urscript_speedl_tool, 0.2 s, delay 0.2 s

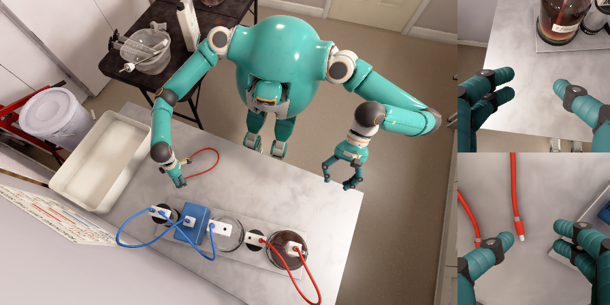R -299 903 307, -1 100 -5, 38 -4 -93, 40, tips 0 -29 146, 12 28 147, -12 28 147. L 284 735 220, -20 81 -55, -93 1 36, 40, tips 0 29 146, 12 -28 147, -12 -28 147. Base. Camera 1006, -9 90 42, 100 10 0

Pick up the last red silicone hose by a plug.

speedl(in_tool([-0.012, -0.023, 0.096, 0.01, 0.03, -0.08]), a=5) # right
rq_move(174) # right
set_thumb([0.000, 0.000, 0.000]) # right
set_index([0.000, 0.000, 0.000]) # right
set_middle([0.000, 0.000, 0.000]) # right
speedl(in_tool([0.000, 0.000, 0.000, 0.00, 0.00, 0.00]), a=5) # left
rq_move(175) # left
set_thumb([0.000, 0.000, 0.000]) # left
set_index([0.000, 0.000, 0.000]) # left
set_middle([0.000, 0.000, 0.000]) # left
set_base([0.000, 0.000, 0.00])
